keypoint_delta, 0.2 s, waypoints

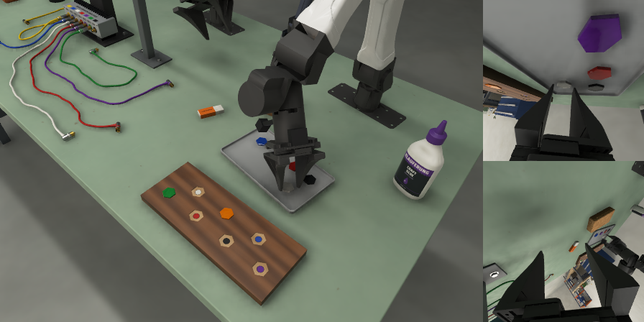R -57 445 911, 20 76 -62, 81 -48 -33, 75. L 101 526 445, 14 79 -59, 98 -1 22, 34. Camera 545, 1 72 69, 100 -2 0

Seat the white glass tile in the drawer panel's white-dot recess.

R500500500 L500502500
